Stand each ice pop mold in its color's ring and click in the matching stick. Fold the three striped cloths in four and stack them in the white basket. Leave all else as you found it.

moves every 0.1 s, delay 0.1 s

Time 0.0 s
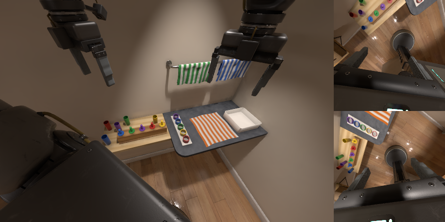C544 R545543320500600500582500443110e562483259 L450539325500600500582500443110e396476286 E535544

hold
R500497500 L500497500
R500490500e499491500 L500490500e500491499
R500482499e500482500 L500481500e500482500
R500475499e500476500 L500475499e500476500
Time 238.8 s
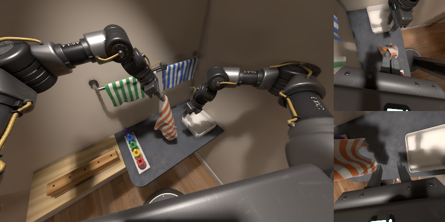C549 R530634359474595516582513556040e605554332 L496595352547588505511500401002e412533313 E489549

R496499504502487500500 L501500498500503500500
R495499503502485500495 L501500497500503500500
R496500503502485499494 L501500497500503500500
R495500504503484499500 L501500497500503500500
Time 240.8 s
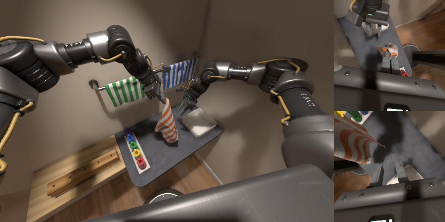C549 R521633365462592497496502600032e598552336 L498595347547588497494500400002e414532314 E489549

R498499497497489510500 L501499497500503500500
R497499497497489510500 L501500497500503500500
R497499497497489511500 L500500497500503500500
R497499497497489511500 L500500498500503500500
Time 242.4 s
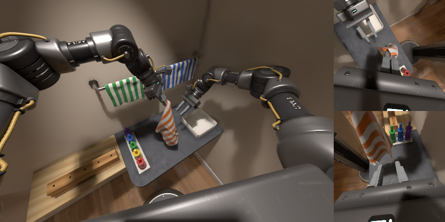C549 R518631361434561456444499583032e593560337 L499595344546588491481500402002e416530314 E489549

hold
hold
R496503498
R493507495500500500505
R488511493
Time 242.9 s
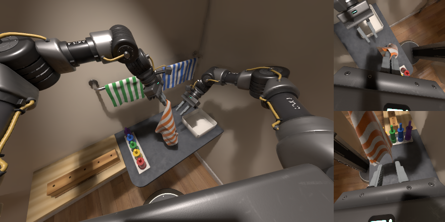C549 R517632361434561456445500583032e593560337 L499595344546588491481500402002e416530314 E489549

R486513492500500500503
R485515491
R485514491e495508501
R488512492500500499500
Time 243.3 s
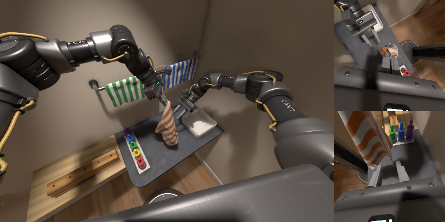C549 R512637358434561456444500583035e591565337 L499595344546588491481500402002e416530314 E489549

R491508494
hold
hold
R500500500
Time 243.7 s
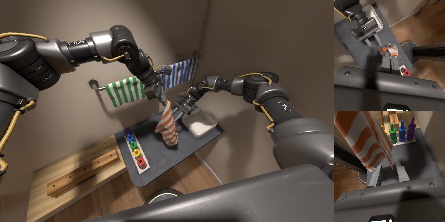C549 R509640356435562456444500583035e589566337 L499595344546588491481500402002e416530314 E489549

hold
hold
R500500500500500500465
hold
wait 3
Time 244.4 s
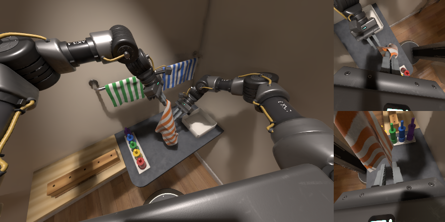C549 R509641356435562456444500583010e589567337 L499595344546588491481500402002e416530314 E489549

hold
hold
hold
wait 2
R501498502501500499500 L498501500500498500500
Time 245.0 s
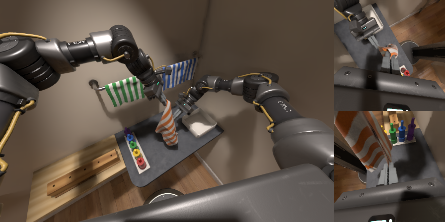C549 R509641356435562456444500583002e589567337 L499595344546588491481500402002e416530314 E489549

R503495504502500497500 L496503501500496501500
R505492506503500495500 L493506501500494502500
R506491508504500494500 L491508501499492503500
R507491509504500494500 L491509501499491503500
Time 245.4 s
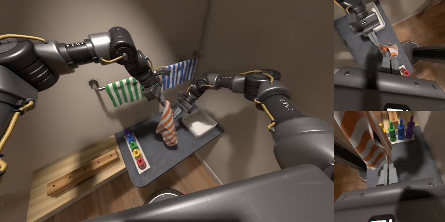C549 R511638358438566458444500583002e589564338 L497597345545589494487500401002e415531313 E489549

R507490509505500494500 L491509501500491503500
R507490509505501494500 L491509501500491503500
R507489509505501493500 L490508501500491503500
R507490509504500493500 L491508501499491503500
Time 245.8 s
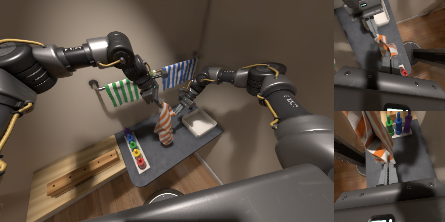C549 R513635361443573463445500584002e589558338 L494601345542591499500499400002e412533313 E489549

R507490509504500493500 L491508501499491503500
R507490510504500494500 L490509501499491502500
R508490510504501493500 L490509501500491502500
R507489510504501493500 L490509501500491503500
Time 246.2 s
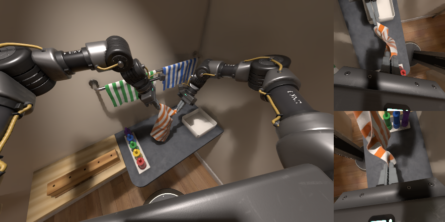C549 R516631365450580467445500584002e588552339 L490604346539592502512498401002e410535313 E489549

R507489509504500493500 L491508501500491503500
R507489509505500494500 L491509501499491503500
R507490509505500494500 L491509501499491503500
R508490509504501493500 L490509501499491503500
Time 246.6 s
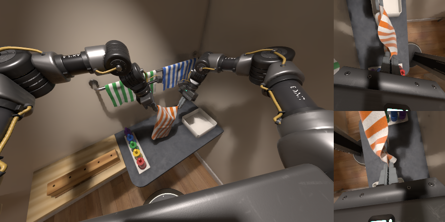C549 R519627369457586473446500584002e586546340 L486608346535594507524498403002e409536313 E489549

R508490510504501493500 L491509501500491503500
R507490510504500493500 L490509501500491503500
R507489509504500494500 L490508501500491503500
R507489509504500494500 L490508501499491503500
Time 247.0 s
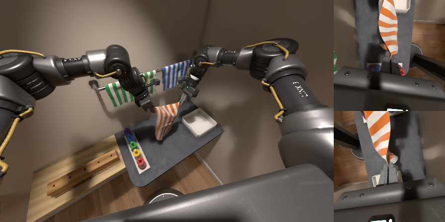C549 R522623373466591478446500584002e583540340 L482611347530595510536499407002e408538313 E489549

R508489509505501493500 L491508501499491503500
R508490510505500493500 L491509501500491503500
R507490509504500494500 L491508501500491502500e497500499
R505492507503500495500 L492507501500492502500
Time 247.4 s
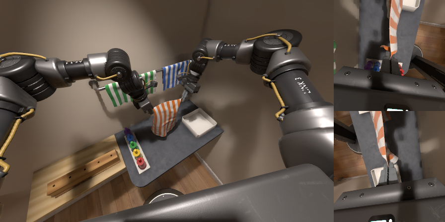C549 R525619377474595484447500585002e581535339 L479615347524596513547500412002e407539313 E489549

R503493506503501496500 L494505500500495502500
R503497503 L497502500500498501500
hold
R502500500
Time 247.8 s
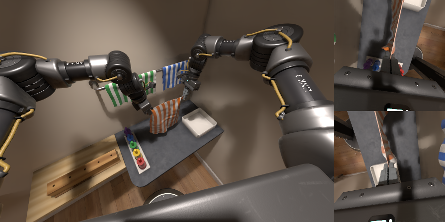C549 R527616379478597487447500585002e579532339 L477616348522596514553500415002e408539313 E489549

L499500499
hold
hold
hold
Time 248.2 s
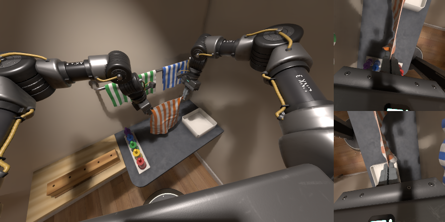C549 R527616379478597487447500585002e579532339 L477616348522596514553500415002e407539313 E489549

hold
hold
hold
hold
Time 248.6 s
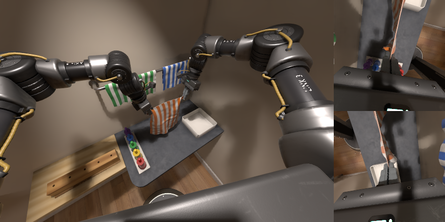C549 R527616379478597487447500585002e579532339 L477616348522596514553500415002e407539313 E489549

hold
hold
hold
hold
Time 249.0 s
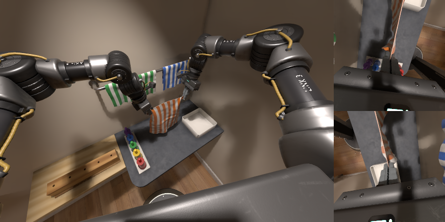C549 R527616379478597487447500585002e579532339 L477616348522596514553500415002e407539313 E489549

hold
hold
hold
hold
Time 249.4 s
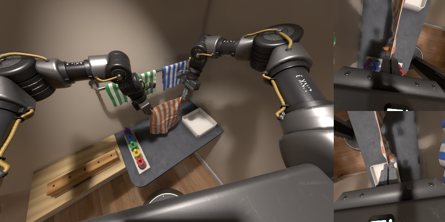C549 R527616379478597487447500585002e579532339 L477616348522596514553500415002e407539313 E489549

hold
hold
hold
hold
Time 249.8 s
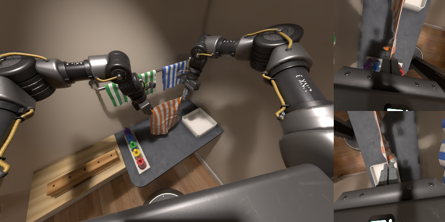C549 R527616379478597487447500585002e579532339 L477616348522596514553500415002e407539313 E489549

hold
hold
hold
hold
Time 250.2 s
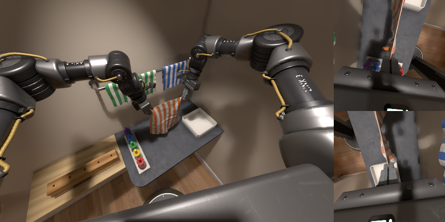C549 R527616379478597487447500585002e579532339 L477616348522596514553500415002e407539313 E489549

hold
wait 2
R501504501501500498500 L498504500499499501500
R500509502502500497500 L497508501498499503500
R499515503502500496500 L496514502497500505500
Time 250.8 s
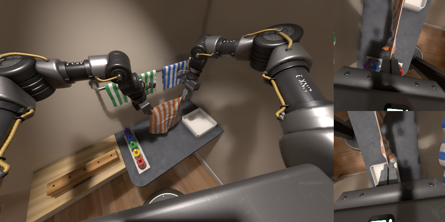C549 R527616379478597487447500585002e578532339 L477617348522597514553500415002e408539313 E489549

R499519504503500495500 L496518503496500505500
R500520503503500494500 L498519502496500506500e518503505
R500519502504500494500 L498519500496500506500e519496504
R502517498503500495500 L501517497498500505500e515497503
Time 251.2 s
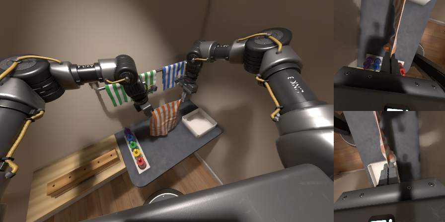C549 R526623380485598490447500585002e574535340 L476623349515598509553499415002e413541315 E489549

R505516493502500497500 L504515493498500503500
R507514490 L506514490
R508513488501500499500 L507513488499500501500
R508513487501500498500 L508513487499500501500
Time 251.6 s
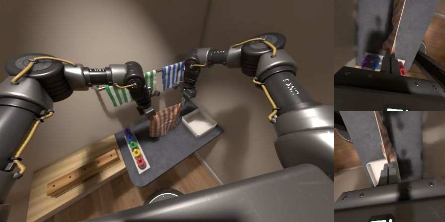C549 R527630378490599493447500585002e575538341 L477630347510599506553500415002e419542316 E489549

R508513487501500498500 L508513487499500502500
R508513487e510504499 L508513487
R508513487e512502498 L508513487
R508513487501500499500e512504498 L507513487
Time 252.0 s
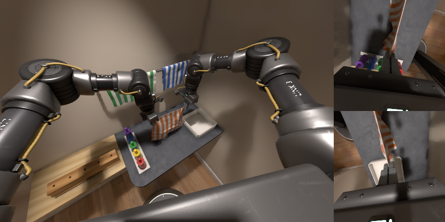C549 R531635373492599494447501585002e579540340 L480635342508600505553500415002e421546317 E489549

R508513487 L507514486499500501500
R507512488 L507513487
R507513488 L508513488
R508514488 L508514488
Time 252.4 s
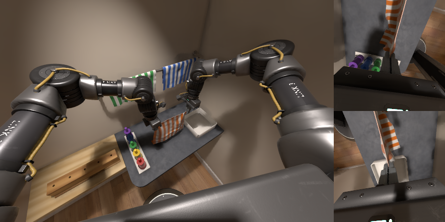C549 R534640368493600495447500585002e584542340 L483640337507600504553500415002e424550317 E489549

R508514488501500499500 L508514487
R508514487 L507513487500500501500
R508513487 L508513487
R508513487 L508513487499500501500
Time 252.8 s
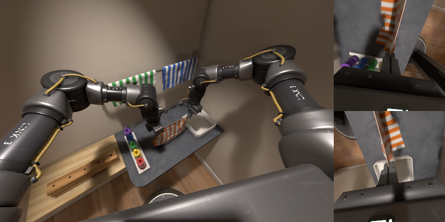C549 R537646363493600496447500585002e587546339 L486646332507600504553500415002e426554317 E489549

R508513488500500499500 L508513488
R508514488 L507513488e509509500
R507514487 L507514487e510508500
R507513487 L507514487
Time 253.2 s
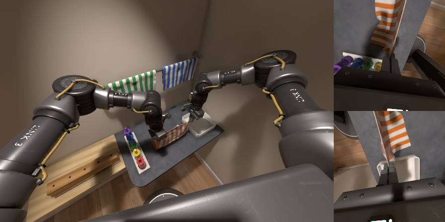C549 R540651358494600496447501585002e590549338 L489651327506600503553500415002e430558317 E489549

R508513487 L508514487500500501500
R508513488501500499500 L508513487499500501500
R508514488 L508513488
R508514487 L507513488
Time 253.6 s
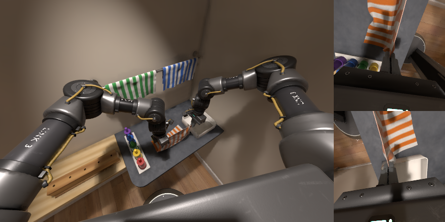C549 R543657353495600496447501585002e593553337 L493657322505600503553500415002e434562317 E489549

R507513487 L507513488
R506510490 L506510490500500501500
R504507493 L505507493
R502504496 L502504496
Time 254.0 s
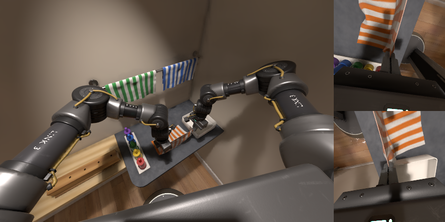C549 R546662348495600497447500585002e596556336 L495662317505600503553500415002e437567317 E489549

hold
R500500500
hold
hold
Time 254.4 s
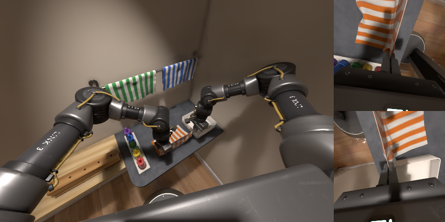C549 R546663347495600497447500585002e597557336 L496663316504600503553500415002e438568316 E489549

L501499500
hold
L500500500
R498501503500501499500 L498502502
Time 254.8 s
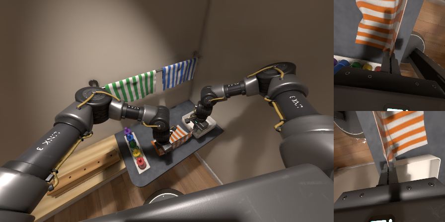C549 R546663347495600497447500585002e597557336 L496663316504600503553500415002e438568316 E489549

R496503506 L496504505499499500500
R493506509e486501505 L494506508499499499500
R492508511499500499500e485503505 L493508510498500499500
R491508512e484506505 L492509511
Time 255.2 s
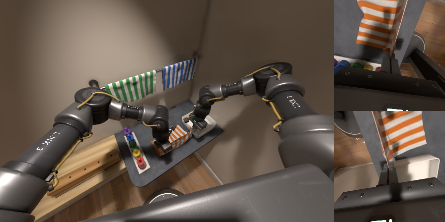C549 R545664349496600496448501585002e594558337 L495664318504600502553499415002e437569316 E489549

R491508512499500499500e485506504 L492509512499500499500
R492507513 L493508512499500499500
R492509512499500499500 L493509511
R492508512 L493508511499500499500
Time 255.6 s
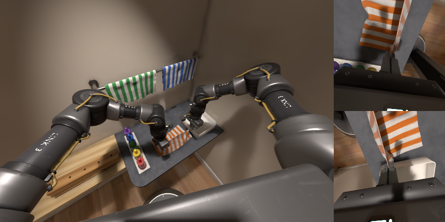C549 R542667354498600495448503585002e587559339 L492668323505600500553497415002e435570316 E489549

R492508512499500499500 L492509511498500499500
R492508512 L492509511
R492509512499500499500 L493509511
R492509512 L493509511499499500500
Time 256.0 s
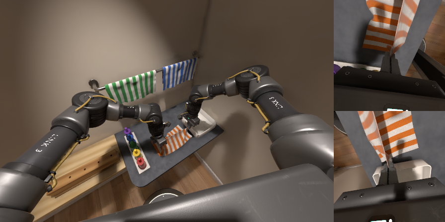C549 R539671359499600493448505585002e581562340 L489671327506600497553494415002e433572316 E489549

R492509512499500499500 L493510510498500500500
R492510511 L493510510498500499500
R492510511499500499500 L493510510498500499500
R493510511499500499500 L492511510
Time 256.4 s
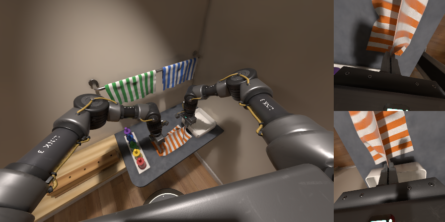C549 R535675364500600492448507585002e573566341 L486675331507600495552492415002e433575315 E489549

R493511510498500499500 L493511509498500500500
R493512510 L494511509498500500500
R493512510499500499500 L494511509498500500500
R493512510499500498500 L494512508498500500500
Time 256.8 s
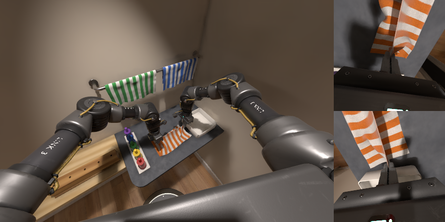C549 R533679368501599489448509585002e565570341 L484680335507599492553490416002e434577314 E489549

R493512510498500498500 L494512509498500500500
R493512510 L493511509498500500500
R493512509499500499500e470524491 L493511509498500500500
R494513509499500499500e466528486 L494512508
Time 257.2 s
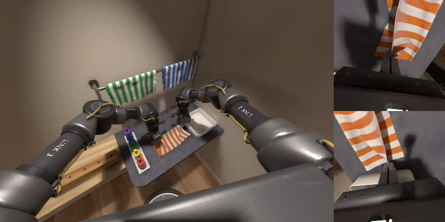C549 R530684372503599487448513584002e554577339 L481684339507599489552487416002e438581313 E489549

R494514507 L495512507
R495511506 L495510506
R496507505 L497507504
R498503503 L498504502
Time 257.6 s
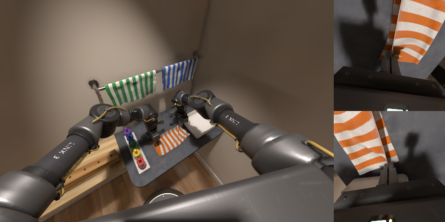C549 R528689375503599486448514584002e541587334 L479689342507599488552486416002e441584312 E489549

hold
hold
hold
hold
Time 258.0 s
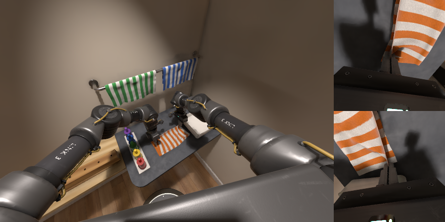C549 R527690376503599486448514584002e539589332 L478690343507599488552486416002e442585312 E489549

hold
hold
R500500500500500500516 L500500500499500500516
R499499500 L499499500
R498499500 L499499500
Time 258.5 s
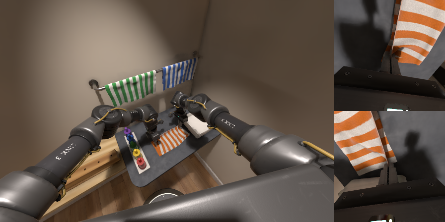C549 R527690376503599486448514584005e539589332 L478690343507599488552486416008e442585312 E489549

R498497500 L498498500
R498496500 L498496500
R498495500 L498495500
R499497500
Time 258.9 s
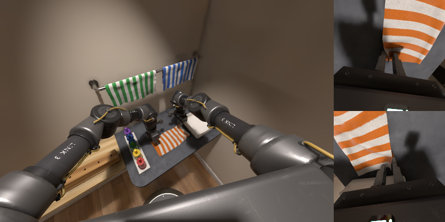C549 R526689376503599486448514584018e539588332 L478689343507599488552486416018e441584312 E489549

L500499500
hold
hold
R500491499500500500504 L501495500
R501482498500501500500 L502489500500500500505
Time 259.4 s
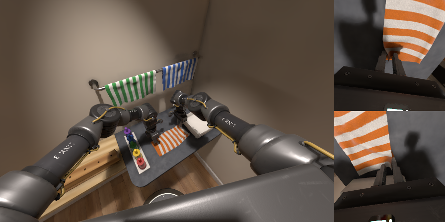C549 R526688377503599486448514584018e539588333 L477689343507599488552486416018e441584312 E489549

R501474498500503501500 L503482500e493484505
R499474495500505502505 L504479499501500500500e491481506
R497479494501508503500 L503476500502500500500
R495486492501511504503 L503476500503500499500
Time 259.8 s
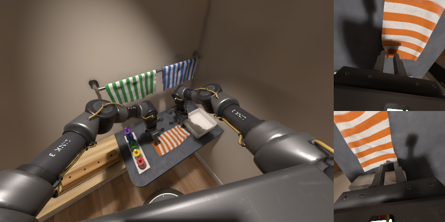C549 R526680376502599486451513586025e549579338 L478683343507599488552486416023e438579314 E489549

R495491491501514504500 L502476500504500499500
R494492492501514505503 L501476501506500499500
R494493492502514505500 L502476501507500499504
R495493492502514505504 L502476500507500499503
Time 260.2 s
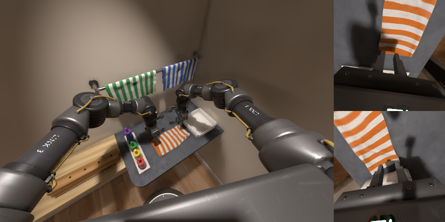C549 R524676373494599489466509594031e562576340 L480673343508599494552491415023e432572316 E489549

R495492492502514505500 L502476500506500499500
R495492492501514505503 L501476500506500500500
R494492492501514505500 L501476501507500500500
R495492492501514505504 L501476500507500499503e491481502
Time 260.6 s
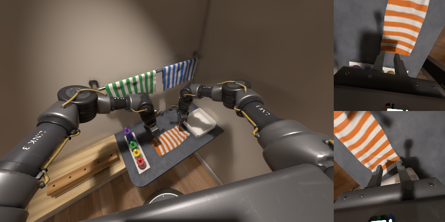C549 R522673370486599494484504599038e573576339 L480664343509600504552498415026e426566317 E489549

R495492492502514505500 L500476500507500499500
R495492492502513504503 L499476499507500499505
R494493492502513504500 L498477498507500499500
R494494492502514505503 L496476498507500499500
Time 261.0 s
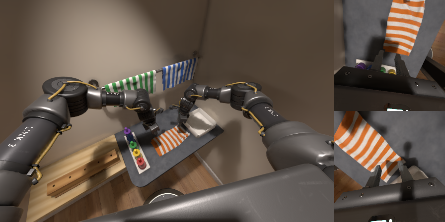C549 R520669367480598500503501600045e581577337 L480654343510599513552506415031e421558317 E489549

R494496492502514505500 L494478497506501500500
R494497491502514504503 L493478497506501500503
R494498491502514504500 L492478496506501500500
R493498491502514504504 L491478495507501499500
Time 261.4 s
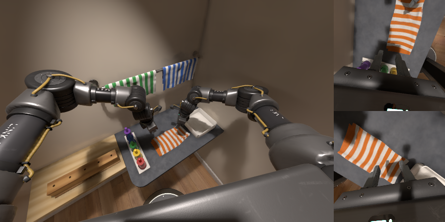C549 R518667364475596507522499597051e587579335 L478645342511597522552514416034e416552316 E489549

R494499492502514504500 L490479495507501499500
R493500491502514504503 L490479495507501499504
R493499492502514504500 L490479495507501500500e490481496
R494499492502514503503 L490479495507501500500
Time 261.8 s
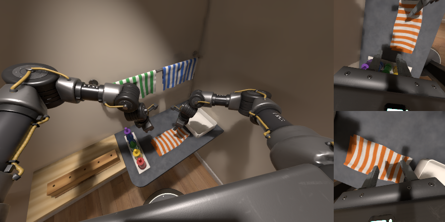C549 R515667360471595515541498591058e591583333 L474636341512594532551521417038e410546315 E489549

R495498492502514503500 L490478495506501500500
R494499491502514504503 L490479495506501500503
R494499491503514504500 L490479496507501500500
R494499492503514504503 L490478496507502499500
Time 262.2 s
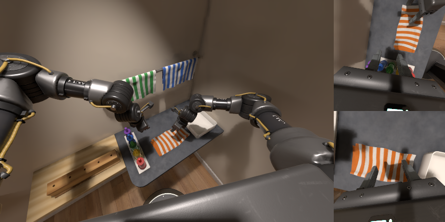C549 R513666357471593523558498581064e592586331 L470628339513591540550529418041e406539313 E489549

R494499492502514504500 L491478495507501499500
R494499492502514504504 L490478495507501500503
R494498491502514503500 L490479495507501500500
R495499491502513503500 L491479496506501500500
